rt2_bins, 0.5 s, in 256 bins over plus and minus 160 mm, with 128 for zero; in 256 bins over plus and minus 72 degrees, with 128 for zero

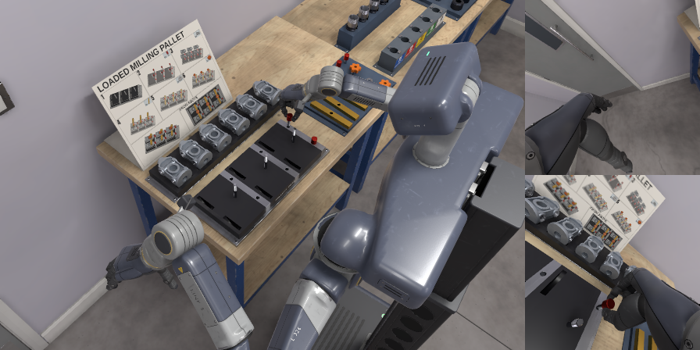R 491 -287 81, 0 0 -100, 100 -10 0, 7, tips 16 30 124, 17 58 126, 7 45 63, -10 43 56, -22 42 50. L 403 438 272, -13 7 -99, -93 -35 10, 96, tips 15 12 123, 21 -106 124, 4 -106 125, -13 -107 122, -28 -104 102. Base. Camera -4 662 1215, 31 -50 -81, -83 -56 3

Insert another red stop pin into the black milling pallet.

0 129 126 115 128 128 128 255 128 128 128 128 128 128 128 128 128 128 128 128 128 128 128 128 128 128 128 128 128 0 128 128 128 128 128 128 128 128 128 128 128 128 128 128 128 128 128 128
